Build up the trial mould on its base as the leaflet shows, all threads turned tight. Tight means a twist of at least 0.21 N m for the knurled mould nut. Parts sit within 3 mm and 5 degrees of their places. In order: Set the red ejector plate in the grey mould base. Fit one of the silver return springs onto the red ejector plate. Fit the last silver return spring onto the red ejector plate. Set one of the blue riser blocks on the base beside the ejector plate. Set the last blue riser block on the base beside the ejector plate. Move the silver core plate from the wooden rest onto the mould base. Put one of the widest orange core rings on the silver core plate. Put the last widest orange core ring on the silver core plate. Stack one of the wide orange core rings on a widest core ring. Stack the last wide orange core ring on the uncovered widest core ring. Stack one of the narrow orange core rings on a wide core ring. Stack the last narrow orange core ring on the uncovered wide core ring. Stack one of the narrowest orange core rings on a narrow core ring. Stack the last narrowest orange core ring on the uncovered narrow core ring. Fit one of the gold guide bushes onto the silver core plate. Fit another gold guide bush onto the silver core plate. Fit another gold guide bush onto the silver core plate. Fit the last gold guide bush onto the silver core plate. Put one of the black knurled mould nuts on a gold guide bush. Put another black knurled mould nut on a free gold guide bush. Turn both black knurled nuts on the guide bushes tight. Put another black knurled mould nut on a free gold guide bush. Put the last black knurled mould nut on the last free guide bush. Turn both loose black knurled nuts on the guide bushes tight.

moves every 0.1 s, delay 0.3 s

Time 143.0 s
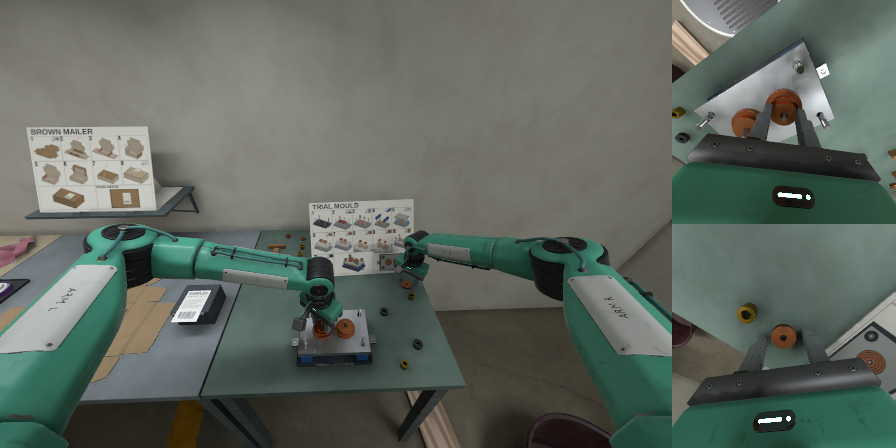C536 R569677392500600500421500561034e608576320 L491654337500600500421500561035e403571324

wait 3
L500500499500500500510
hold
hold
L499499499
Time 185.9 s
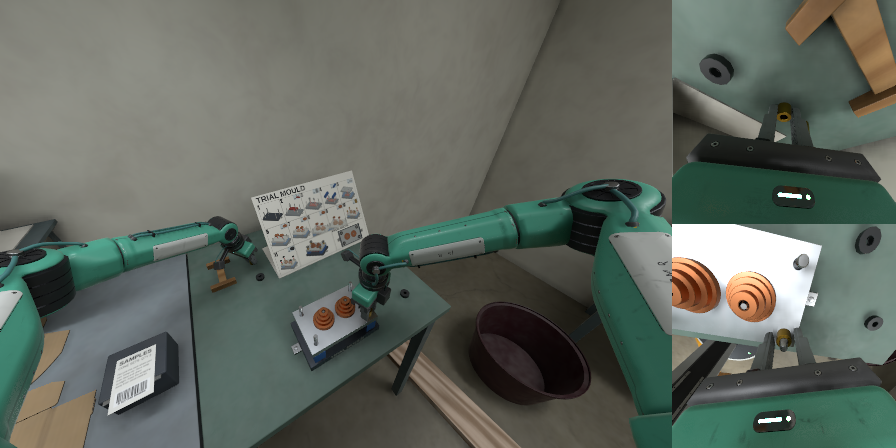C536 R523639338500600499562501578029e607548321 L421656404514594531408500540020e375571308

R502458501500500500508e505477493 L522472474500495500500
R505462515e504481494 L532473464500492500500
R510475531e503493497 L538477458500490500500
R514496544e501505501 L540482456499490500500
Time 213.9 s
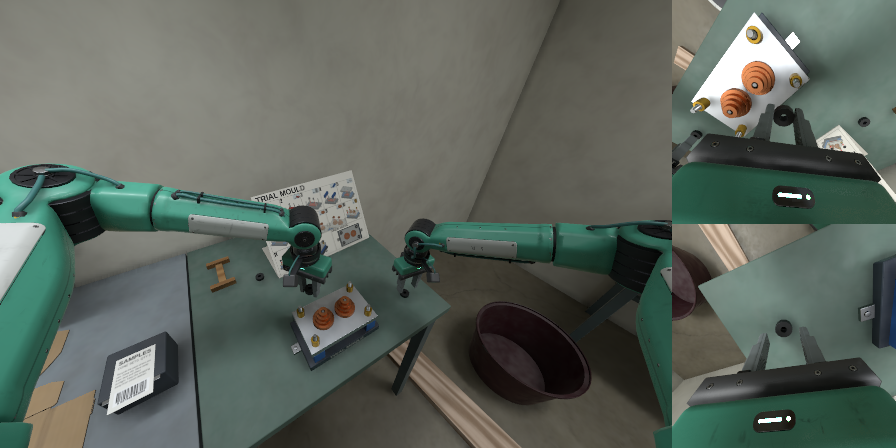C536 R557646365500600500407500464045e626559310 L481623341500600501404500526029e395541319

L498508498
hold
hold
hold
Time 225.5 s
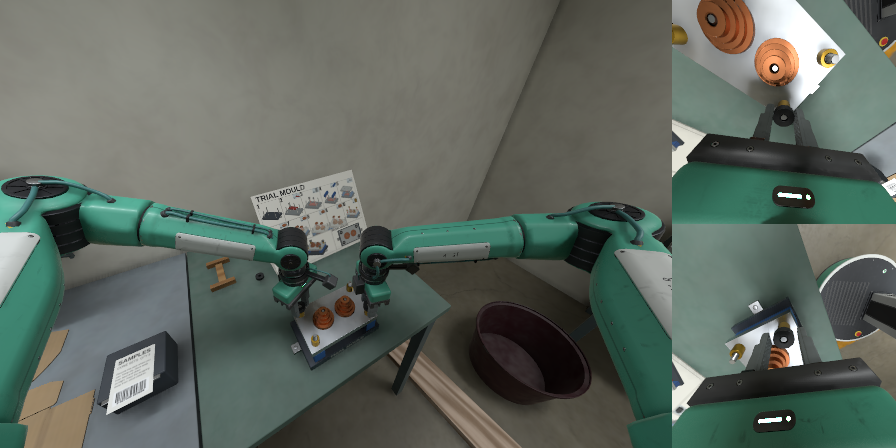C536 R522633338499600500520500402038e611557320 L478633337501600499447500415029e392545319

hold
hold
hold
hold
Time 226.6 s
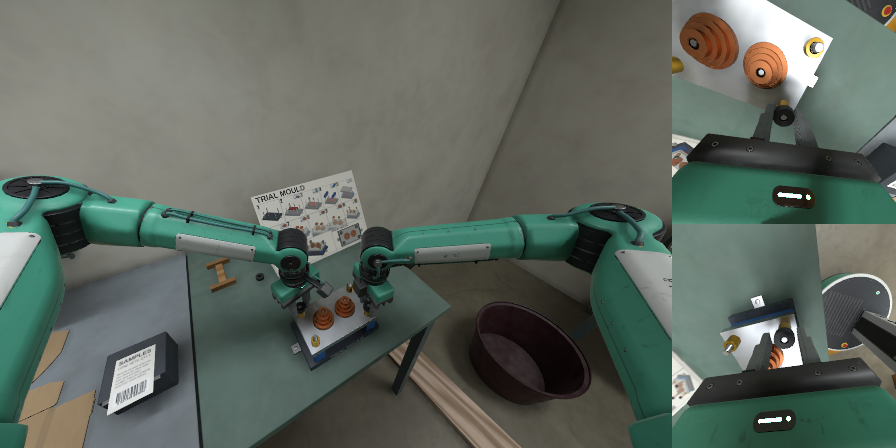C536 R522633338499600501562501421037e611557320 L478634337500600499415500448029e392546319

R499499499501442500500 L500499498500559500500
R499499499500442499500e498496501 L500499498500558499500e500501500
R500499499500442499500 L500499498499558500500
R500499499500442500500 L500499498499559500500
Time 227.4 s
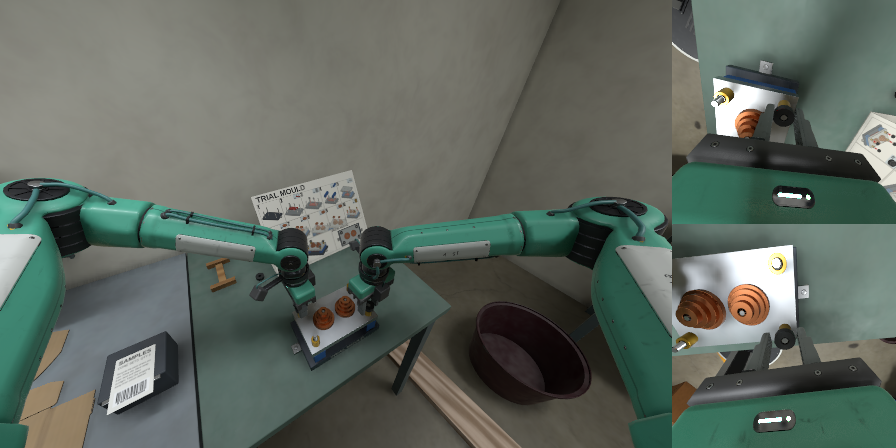C536 R522633338499600500567500574037e611554320 L477634337500600499464500593029e392546319

R500499499500442499500 L501498497500559500500
R500499499500442499500e498497501 L501498497500559499500e500500500
R500499499500442500500 L501498497499558499500
R500498498500441500500 L501498496499558500500
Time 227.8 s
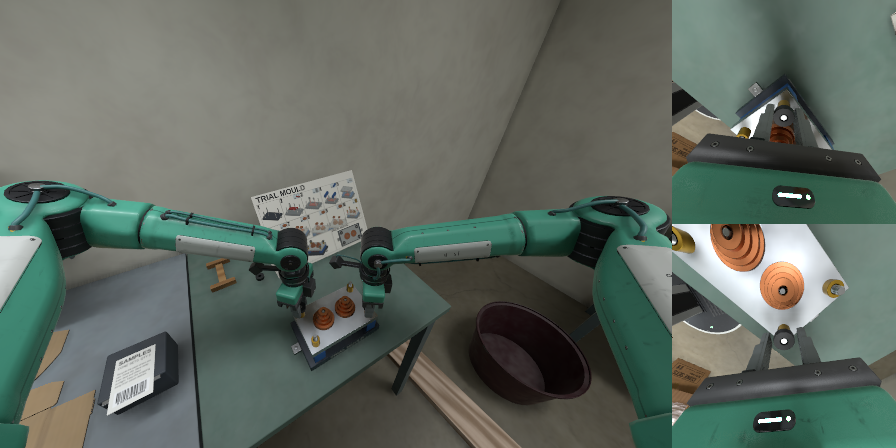C536 R522633338499600501486499599037e611554320 L478634337500600500548500588029e392547319

R500499498500441499500e498498501 L501498496500559500500e501503501
R500499499501442499500 L500498496500559499500e501500500
R500499499500442500500 L500498497499558499500
R501499498500442500500 L500498497499558500500
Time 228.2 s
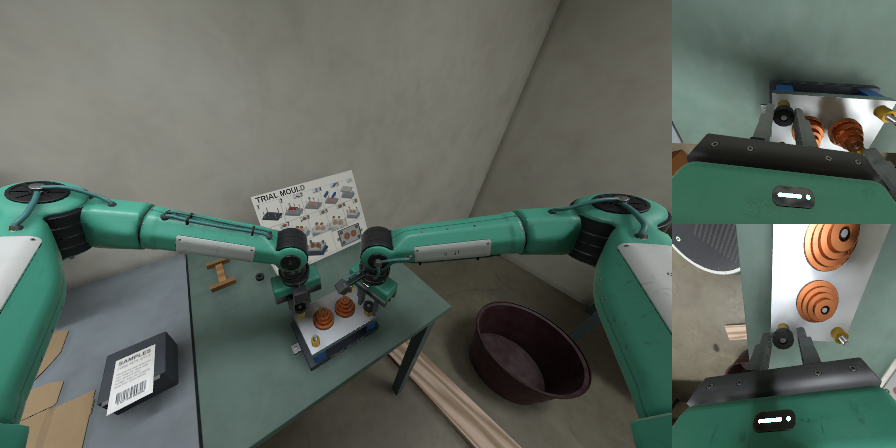C536 R522633338499600500415499553037e610553320 L478634337500600500598500520029e392547319

R500499499500442499500e499499501 L500498497499559500500e499500500
R500499499500446499463 L500498497499555500510
R500499499500466500500 L500498497499534500509
R500499498500488500500
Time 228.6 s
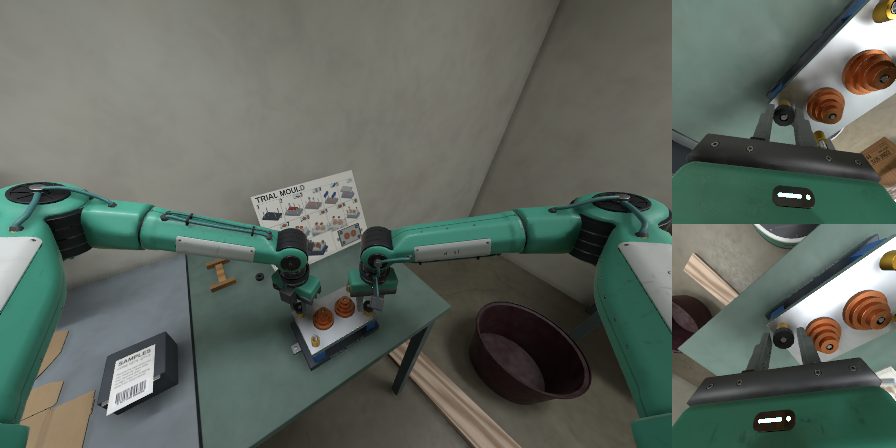C536 R522633338499600501405499469037e610552320 L478634337500600500578500437029e392548319

L500499499500502500500
R500500498500500500500
hold
hold
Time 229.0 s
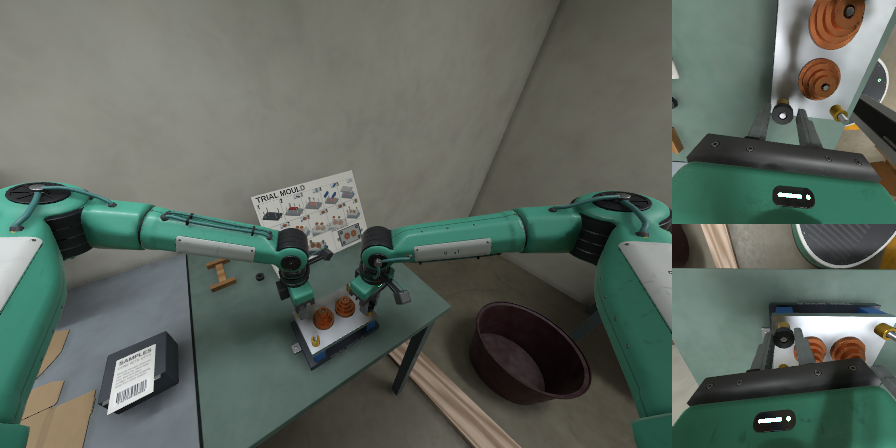C536 R522633338499600501425500434029e610552320 L478634337500600499546499411038e392548319

R500500498500524500500 L500499499500475500500
R500500498500549500500e499500501 L500499499500451500500e500499500
R500499498500558500500 L499500499500443500500
R500499498500559501500 L500499499500442500500e500499500
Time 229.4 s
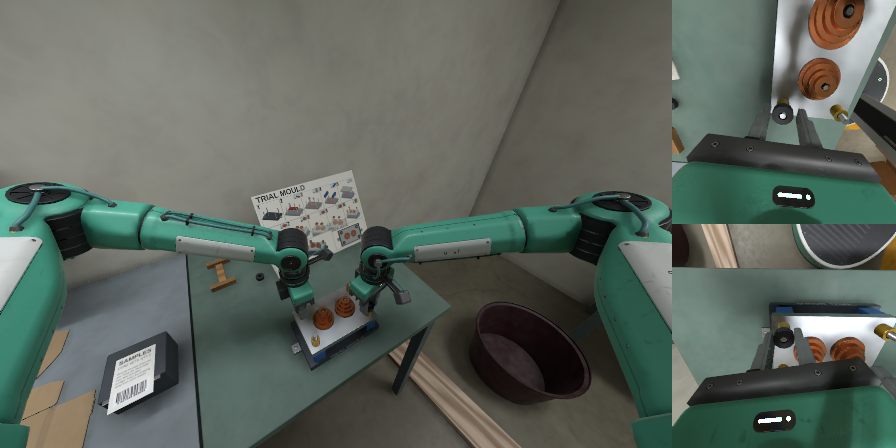C536 R522633338499600501417500444029e610553320 L478634337500600499558499418038e391548319

R499499498500559501500 L500499499500442500500
R499499498500558501500e499502501 L500499499501442501500e502499501
R499499498500558501500 L500499498500442501500
R499499498500559501500 L500499498500442500500e502500501
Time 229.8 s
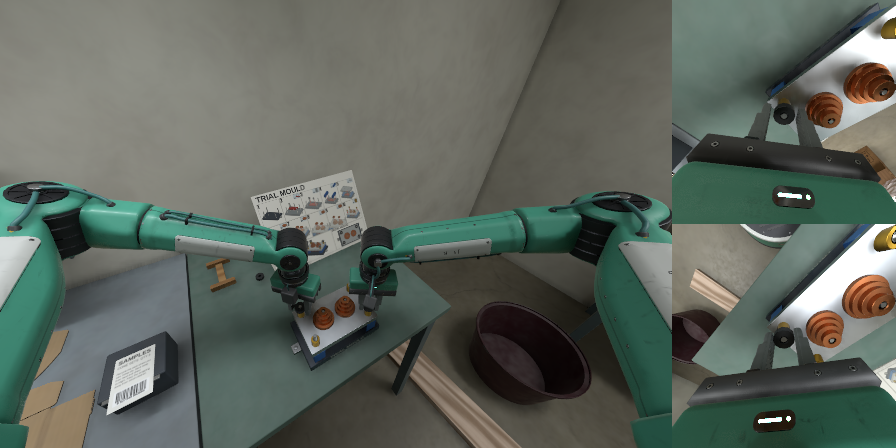C536 R522633338500600501404499527029e610553320 L478633337501600499600499491038e391547319

R499499498500559501500 L500500499500441500500
R499499499500559501500e500502500 L500499499500441500500e503500501
R499499499501559501500 L500499499500442501500
R499499499501559501500 L500499499500442501500e502499501
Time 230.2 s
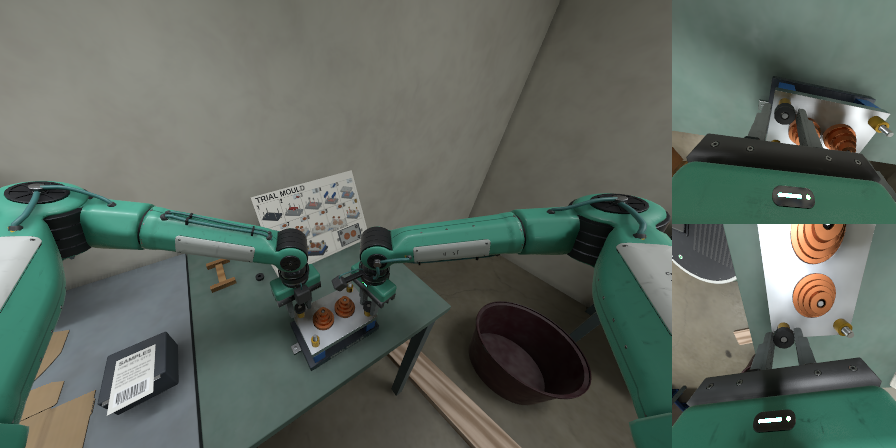C536 R523633338500600500459500591029e610554320 L478634337500600499571500571038e391547319

R499499499501558501500 L499500499500442500500
R499499499501558501500e500502500 L499499499501442500500e500501500
R499499499500558501500 L499499499500442501500
R499499499500558501500 L500499499500442500500e503498501
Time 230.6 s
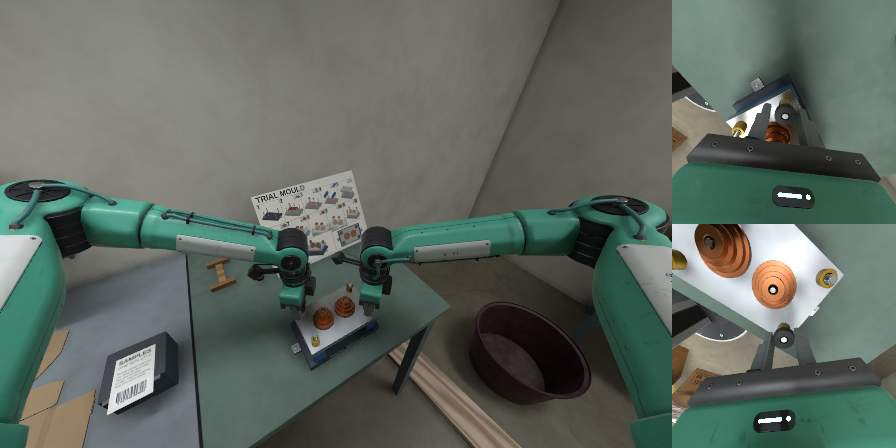C536 R522633338499600501544500590029e611555320 L478634337500600499492501600038e392547319

R499499499500559501500 L500499499500441500500
R499499499500559501500e500502500 L500499499500442500500
R499499500500558501500 L500499499500442500500e503500501
R499499500500558501500 L500499499500442501500
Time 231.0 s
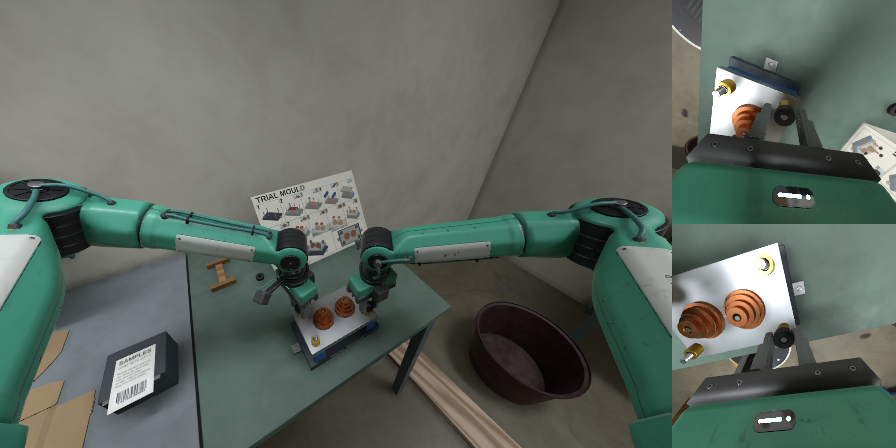C536 R522633338499600501597501524029e611556320 L478634337500600499418501557038e392546319

R499499500500558501500 L500499499500442501500e501499501
R499499499500558501500 L500500499500442500500
R499499499500559501500 L500499499501442500500e500498500
R500498499501555501510 L499499499501445500463
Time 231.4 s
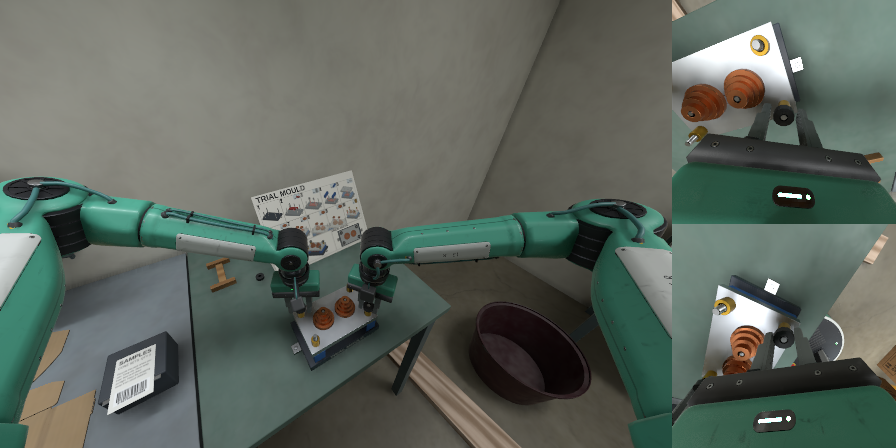C536 R522633338499600500581501442029e611556320 L478634337500600499403500475038e392546319

R500498499501534500508 L500499499500466500500
R500499499500512500500 L499499498499488500500
L499499498500498500500
hold
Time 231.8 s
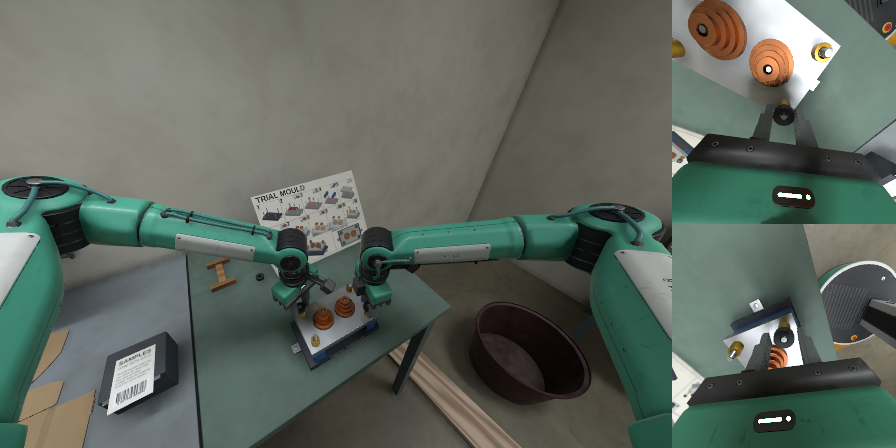C536 R522633338499600501522501402037e611558320 L478634337500600499445500417029e392545319

hold
R499499499500476500500 L499499498500525500500e503500501
R499499499500452500500 L499499498500549500500
R500499499500444500500e497495501 L499499498500558500500
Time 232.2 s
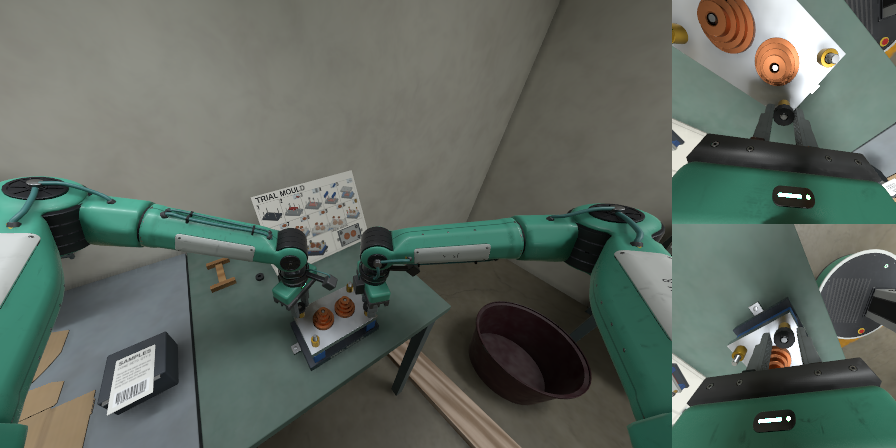C536 R522633338499600501520501402037e611558320 L478634337501600499447500416029e392546319

R500499498501443499500 L499499498500559500500
R500499498501443499500 L500499498500560500500e502500501
R500499499500443500500 L500499498500559500500
R500499499500443500500 L500499498500559500500
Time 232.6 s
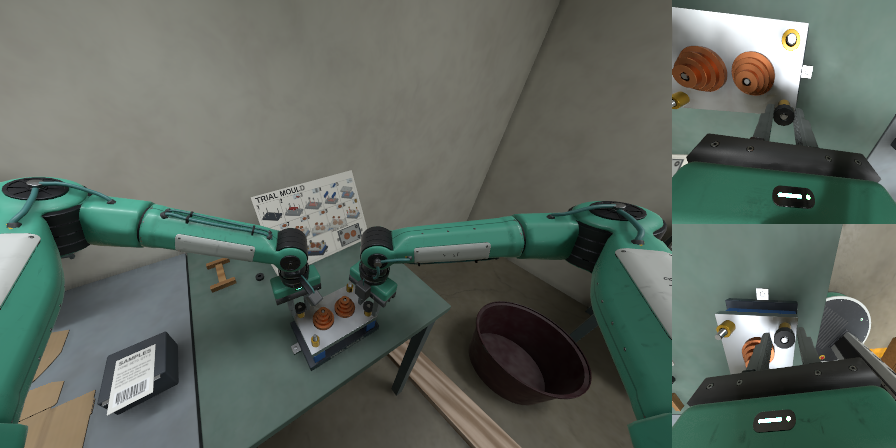C536 R522633338499600501583501444037e611556320 L478634337500600499403500478029e392546319

R500499499500443500500 L500499498500559500500e499501500
R500499499500443499500 L500499498499560500500
R500499499501443499500e498496501 L500499498499559500500
R500499499500443500500 L500499498500559500500
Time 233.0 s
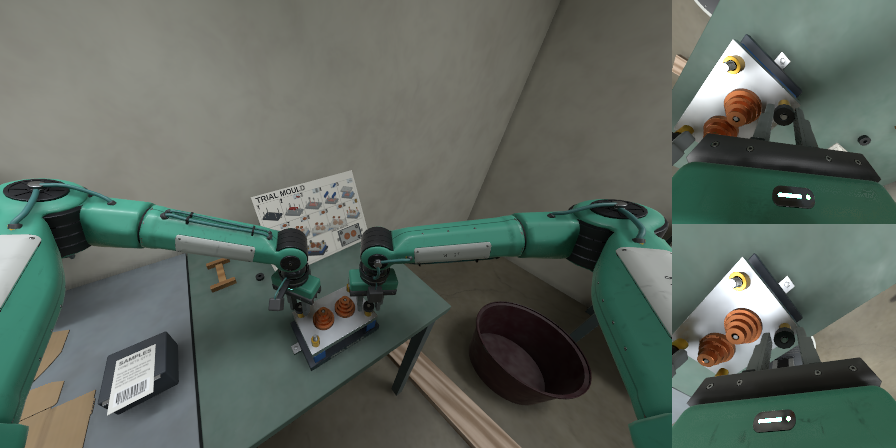C536 R522633338499600501597501526037e611556320 L478634337500600500420500560029e392546319

R500499499500443500500 L500499498500559499500e500501500
R500499499500443500500 L501499497499559499500
R500499499500442499500 L501499497499559500500
R500499499500442499500e498497501 L501499497500559500500e501502501
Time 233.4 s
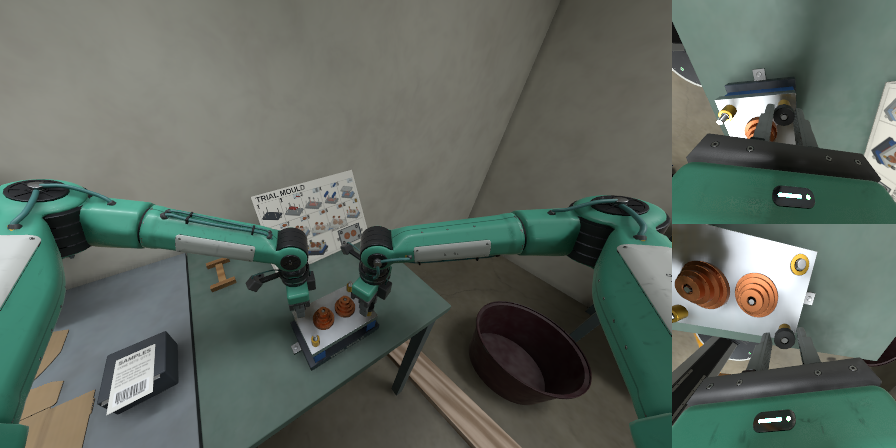C536 R522633338499600501544500590037e611554320 L478634337500600500496500600029e392546319

R501499498501443500500 L501499497499558500500
R501499498500443500500 L501499497499558500500e501501501
R500499499500443500500 L500499497499559499500
R499499500500443500500 L500499497499559499500e500501500
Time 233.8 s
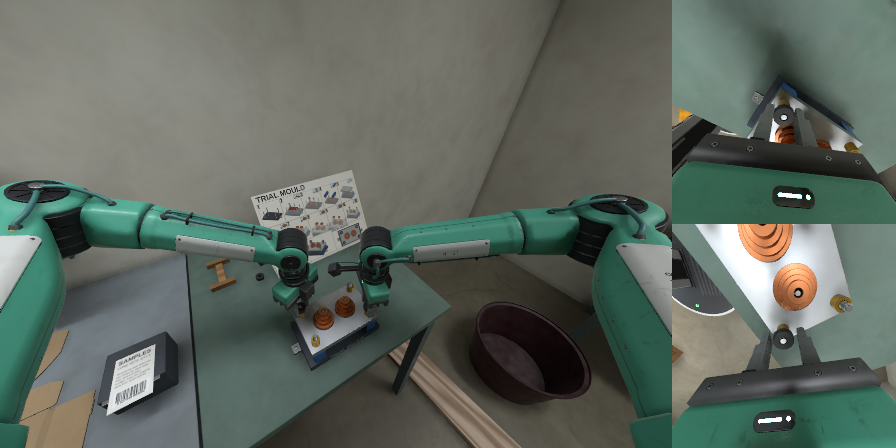C536 R522633338499600501461499592037e611553320 L478634337500600500574500568029e392547319

R500499499500443500500e497498501 L500498497500559500500
R500499498501443499500 L500498497500559500500
R500499498501447499500 L500498497499559500500
R500499498500467499500 L500498497499559500500
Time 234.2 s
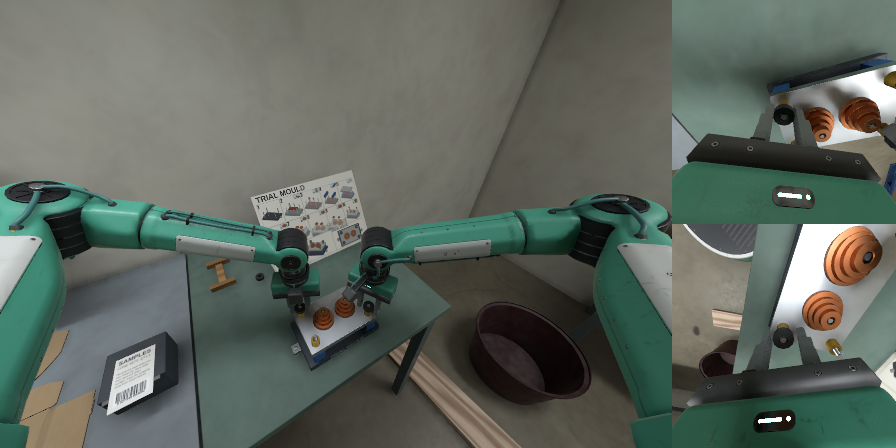C536 R522633338499600500405499530037e610553320 L478634337500600500599500487029e392547319

R500499499500488500463 L500498497499555500510e499502500
L500498497499534499509
L500498498500512500500
L500500499500502500500
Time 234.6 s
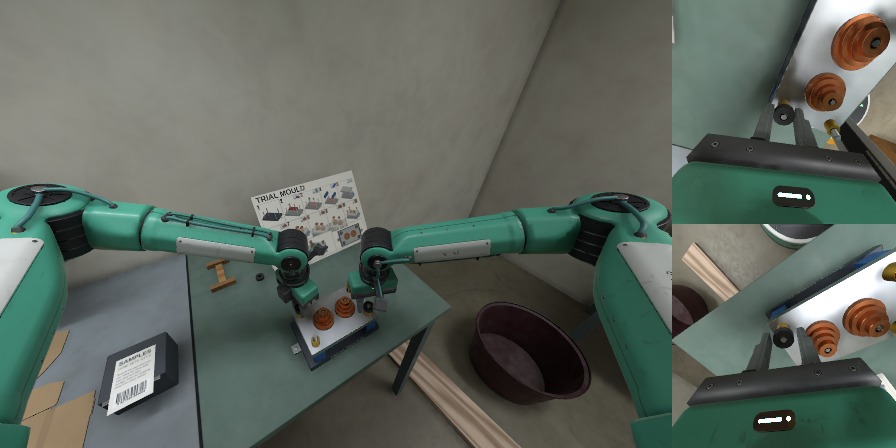C536 R522633338499600501402500480029e610553320 L478634337500600500555500417039e392548319

hold
hold
hold
R499499498500524500500e499500501 L499499499500475500500e500500500
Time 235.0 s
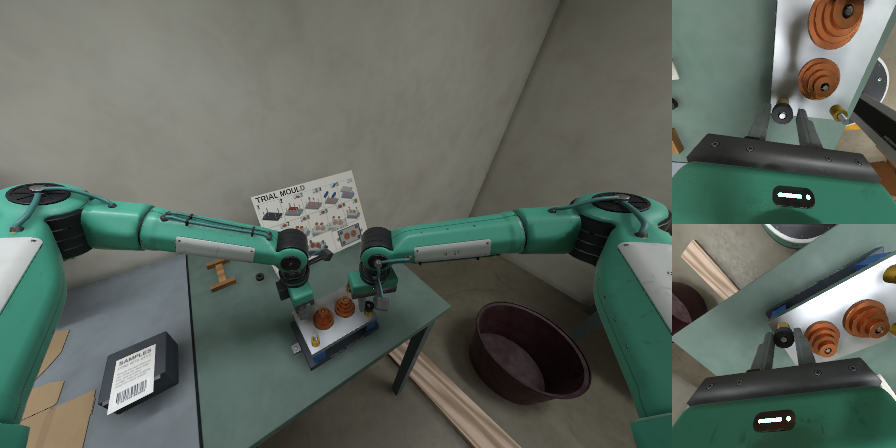C536 R522633338499600501402499480029e610553320 L478634337500600499546499411038e391548319

R499499498499548501500 L499499499500451500500
R499499498500557501500e499501500 L500499499500443500500e502499501
R499499498500558501500 L500499499500442500500
R499499498500558501500 L500498499500442501500e502499501
R499499499500558501500 L500499499500442501500
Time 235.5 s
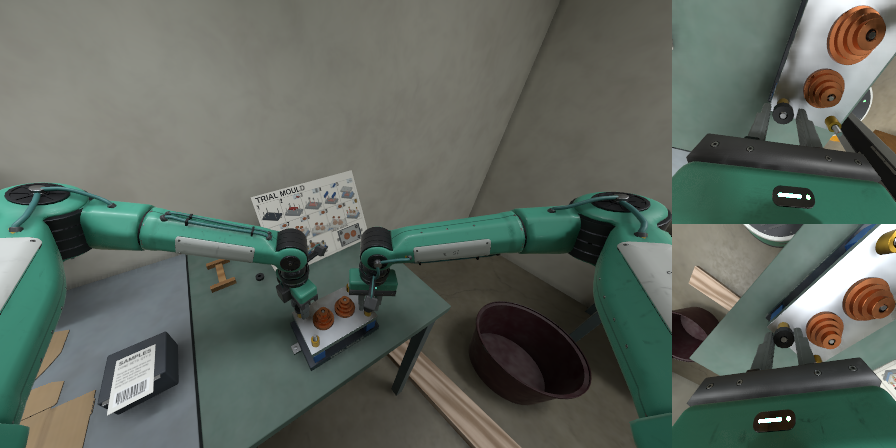C536 R522633338499600501403499524029e610553320 L478634337501600499581499441038e391548319

R499499499500558501500e500502500 L500499499501442500500e502500501
R499499499500558501500 L499500499501442500500
R499499499501558501500 L499499499500441500500e503500501
R499499499501557501500 L500500499500441500500
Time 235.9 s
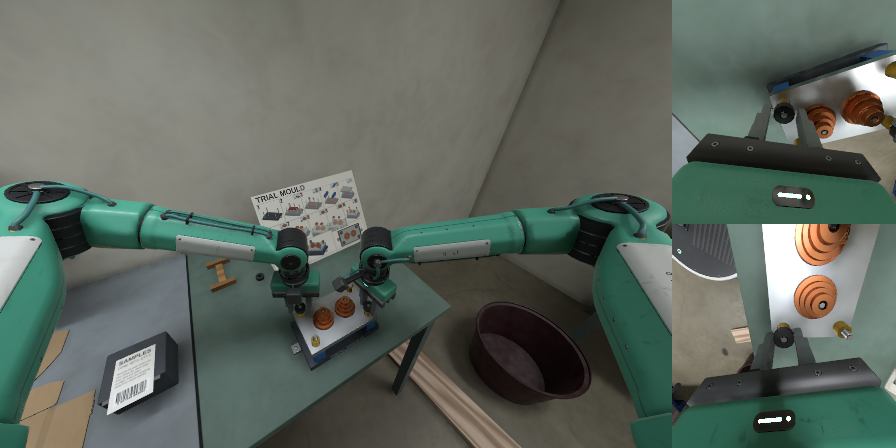C536 R522633338500600501455499589029e610554320 L478634337500600499597500523038e391547319

R499499499500557501500e500502500 L500499499500442500500e503500501
R499499499500557501500 L500499498500442500500
R499499499501557501500 L500499499500442501500e502499501
R499499499500557500500 L499500499500442501500
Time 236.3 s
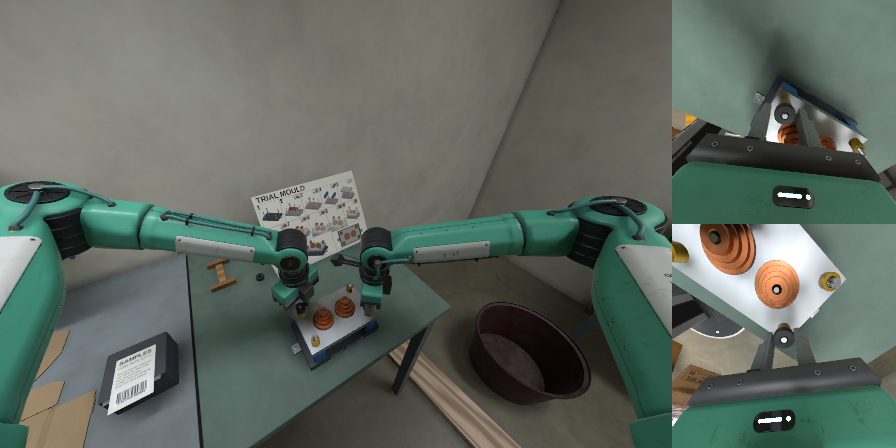C536 R522634338500600501538500593029e610555320 L478634337500600499544500590038e391547319

R499499499500557500500e498502502 L500499499500442500500e500499500
R499499499500558501500 L500499499500442500500
R499498499500558501500 L499499499500442500500e500499500
R499498499500557501500 L500499499500442500500
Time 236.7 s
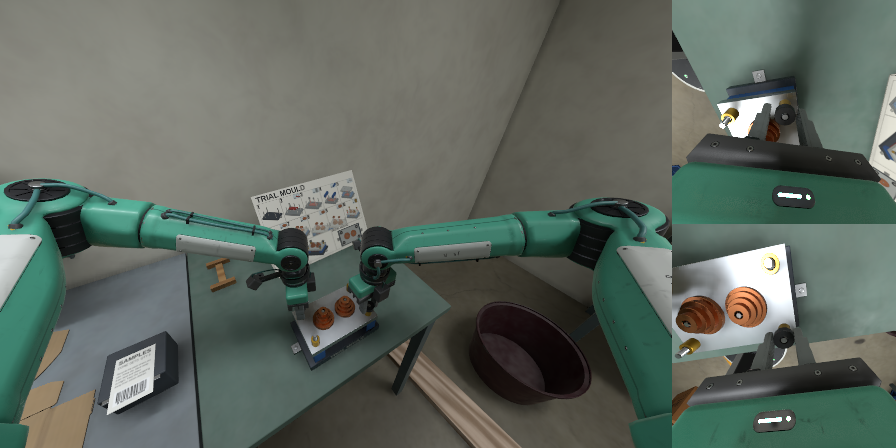C536 R522633338500600501595500532028e611555320 L478634337500600499460501592038e392546319

R499498499500557501500e500501500 L500499499500442500500e503499501
R499498499500557501500 L500499499500441501500
R499498499501557501500 L499499499500441501500
R499498499501554501500 L500499499501442500500e500499500
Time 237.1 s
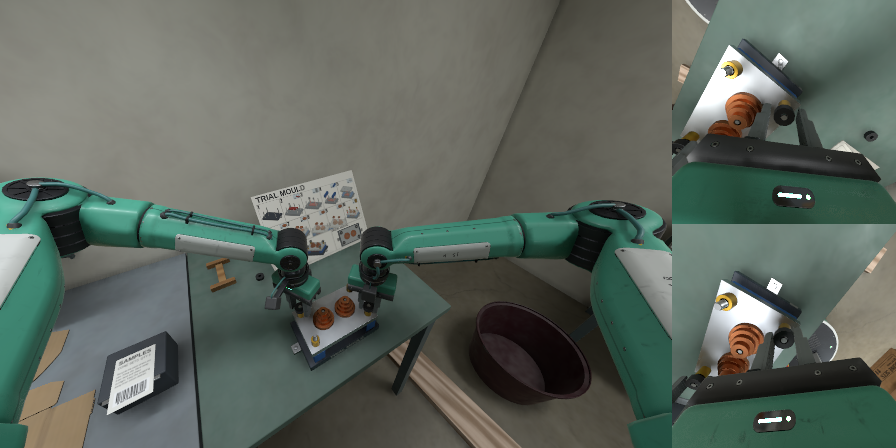C536 R522633338500600501586501449028e611556320 L478634337500600499404501529038e392546319

R499498499500534501500 L500499499501442500500
R499498499500512501510 L500499498500446500463e500499500
R499498499501502501509 L499499499500466500500
L499499499500488500500
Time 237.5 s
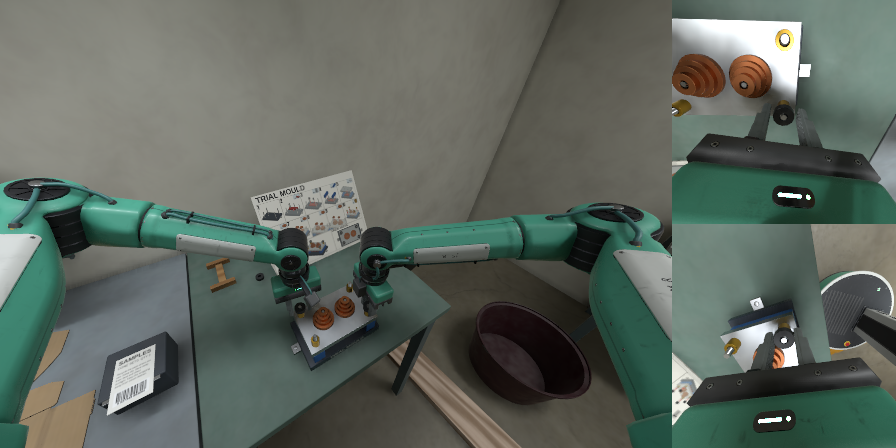C536 R522633338500600500524500403028e611558320 L478634337500600499417500445038e392545319

L499499498
hold
hold
R500499499500476499500e498496501 L499499498500523500500e502501501
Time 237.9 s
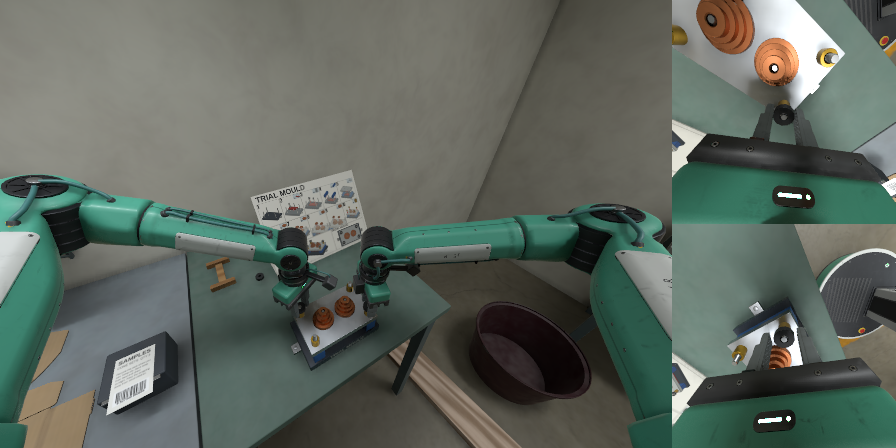C536 R522633338499600501520501402037e612558320 L478633337501600499446500416029e392545319

R500499499500452499500 L499499498500547500500
R499499499500443499500 L499499498500556500500
R500500498500443500500e499498501 L499499498500557500500e500502500
R500499499500443500500 L499499498500557500500
R500499499500443500500 L500499498500556500500e501502501
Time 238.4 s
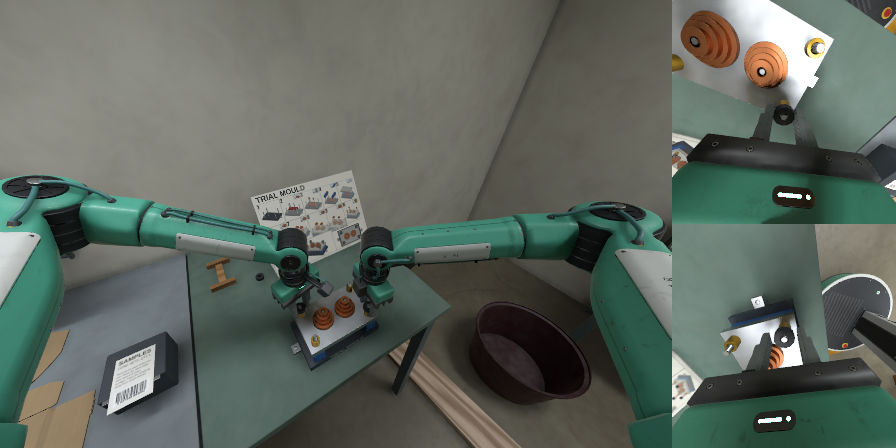C536 R522633338499600501561501421037e611557320 L478634337500600499416500446029e392546319

R499499499500443499500 L500499498500556500500
R500499499501443499500 L500499498500556499500e500501500
R500499499501443500500 L500499498499556499500
R500499498500443500500e500498500 L500499498499556500500
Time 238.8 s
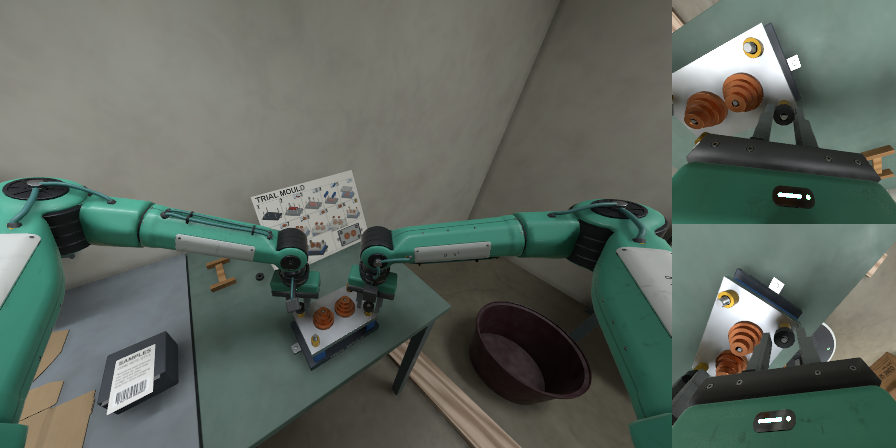C536 R522633338499600500600501494037e611556320 L478634337500600500403500526029e392546319

R500499498500443500500 L501499498500556500500
R500499499500443499500 L501499498500556500500e501501501
R501499499500443499500 L501499498500556500500
R501499499500443500500 L501499497499556499500
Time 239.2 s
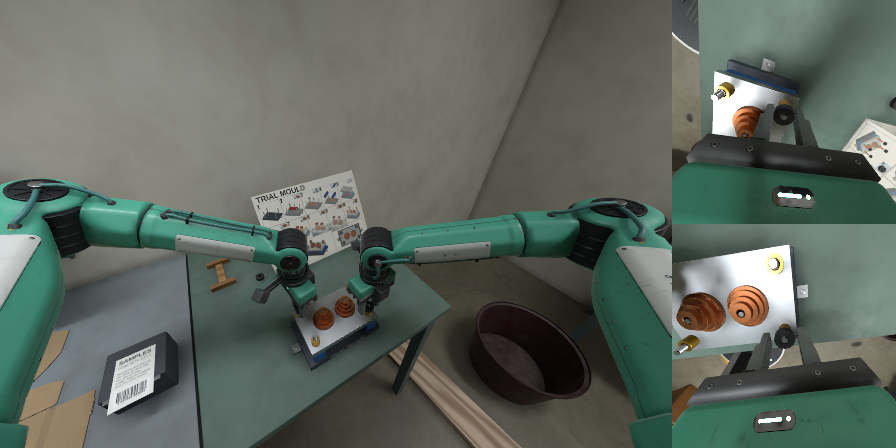C536 R522633338499600501570500571037e611554320 L478633337500600499455500589029e392547319

R501499499500443500500e499498500 L501499497499556499500e499501500
R500499499500443500500 L501499497499556500500
R500499499501443500500 L501499497500556500500
R500499499501443500500 L501499497499556500500e501502501
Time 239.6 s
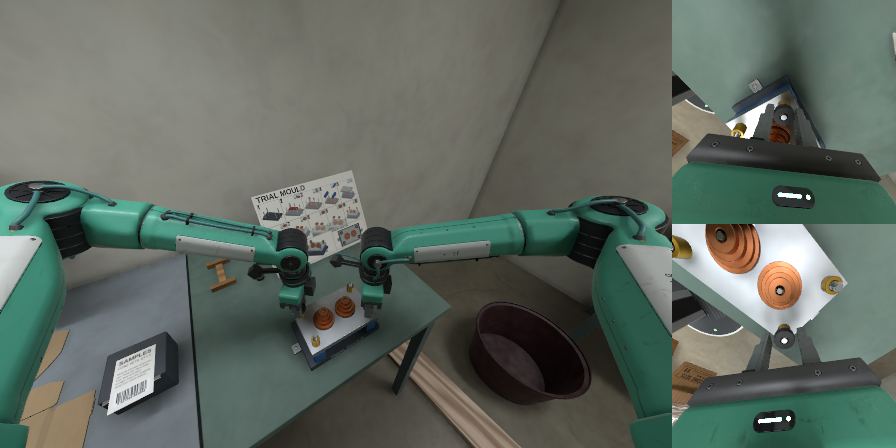C536 R522633338499600501492499600037e611554320 L478634337500600500536500593029e392547319

R500499499500443499500 L501499496499556500500
R500499498500442499500e498497501 L500498496499556500500
R500499498500443500500 L500498496499556500500e499501500
R500498498500447500500 L500498496499556500500
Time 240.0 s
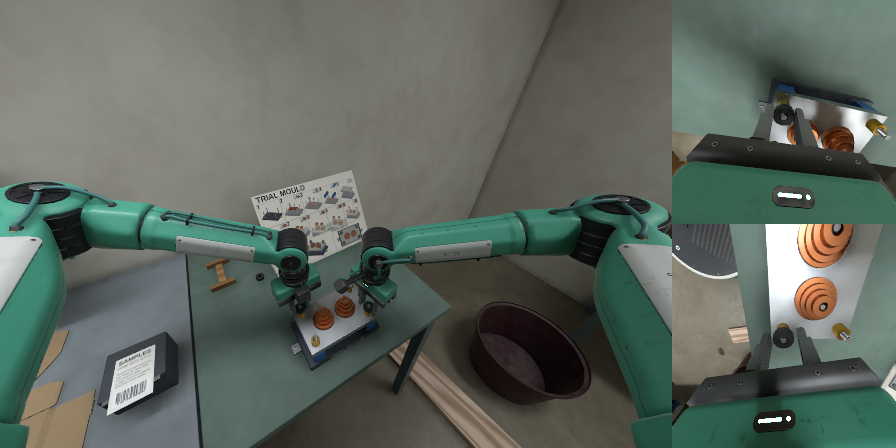C536 R522633338499600501419498559037e610553320 L478634338500600500593500536029e392547319

R500499499500467499500 L500498496499555500500e499500500
R500499499500488499463 L500498496499552500500e502500501
L500498496499533500500
L500498497
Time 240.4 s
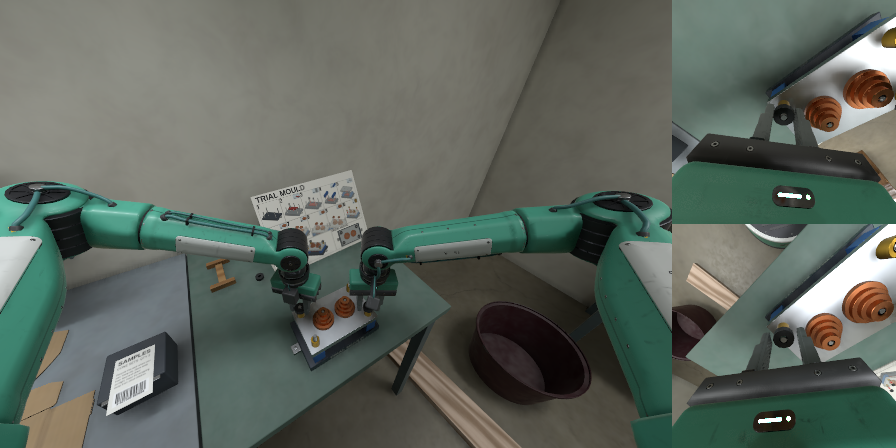C536 R522633338499600501401499484037e610552320 L478634337500600500589500455029e392547318

L500498498500502500500
hold
hold
L501498498500500500510
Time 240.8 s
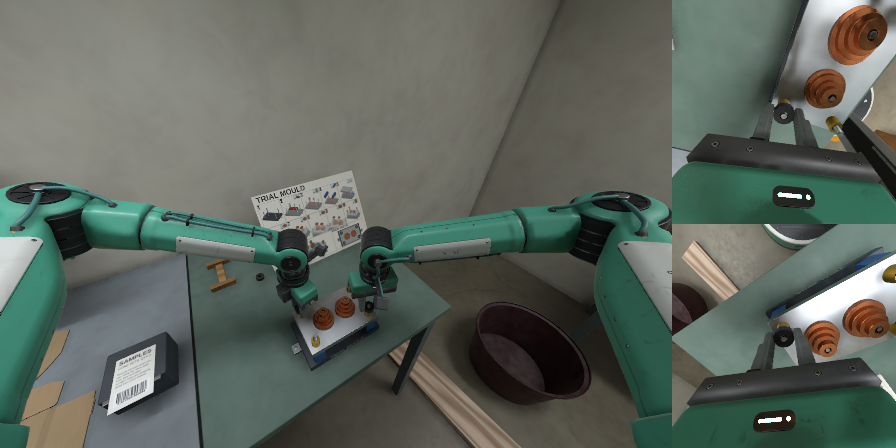C536 R522633338499600500402500480028e610552320 L478634337500600499566500425029e392548319

L501498498500500500508
hold
hold
L500496499
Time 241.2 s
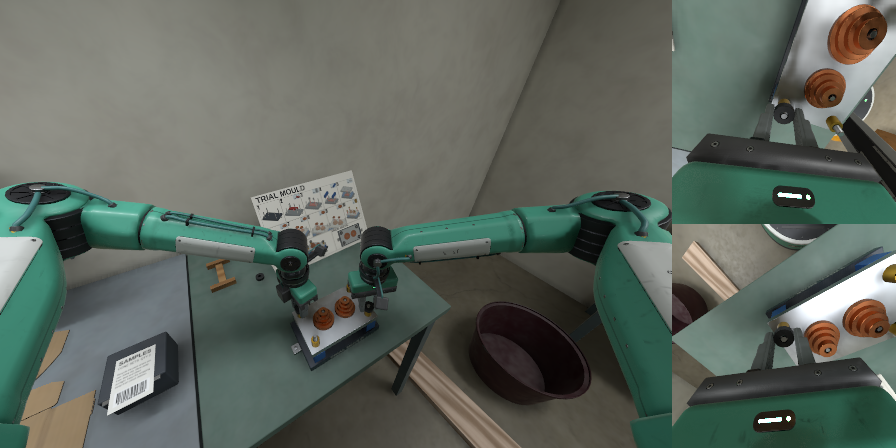C536 R522633338499600501402500480028e610552320 L478634337500600499565500424039e392548319

L500491499
R499500498500512500500 L497481499500498500500
R499500498500535501500 L494470499500496500500
R499500498500552501500 L484468499500489500500
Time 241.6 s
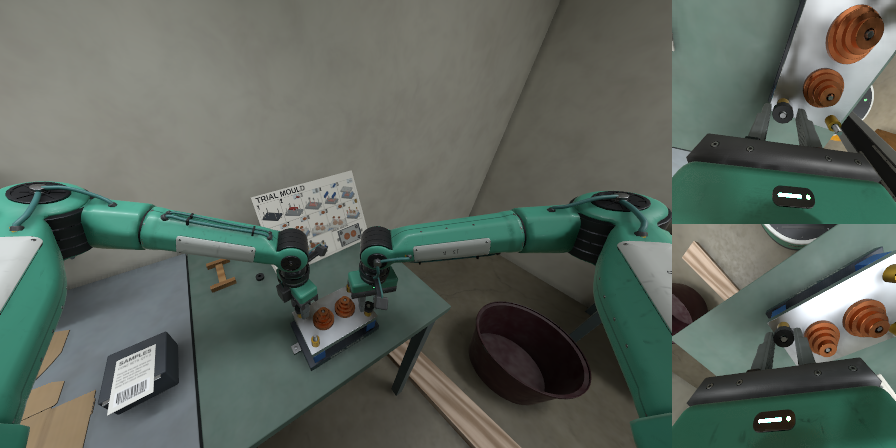C536 R522633338499600501402499480028e610552320 L478633337500600499565500424037e391547319

R499500498500557501500e500501500 L470475499500478500500e472486480
R499500498500558501500 L462488498501473500500e469492477
R499500498500558501500 L464499498501475500500e473500480
R499500498500558501500 L473504499500481500500e479504485
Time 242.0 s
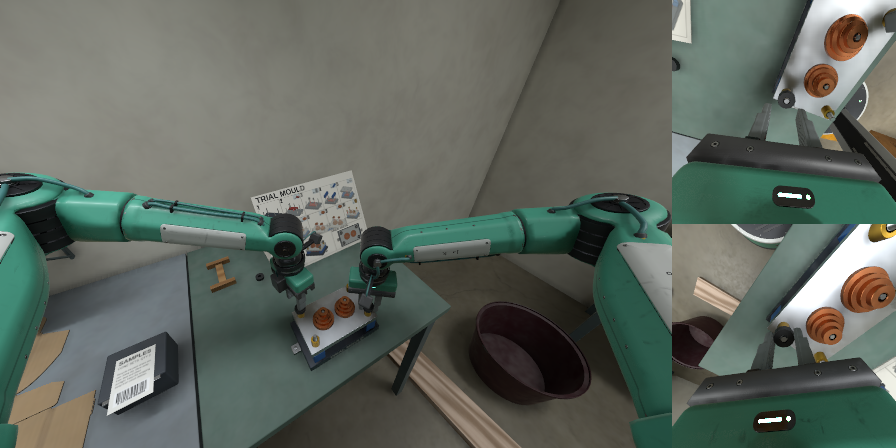C536 R522633338499600501406499534028e610553320 L473621337500600499574500433037e383541313

R499500498500557501500 L483504500500487500500e488503491
R499500499501557501500 L491502499500493501500
R499499499501558501500
R499499499501558501500
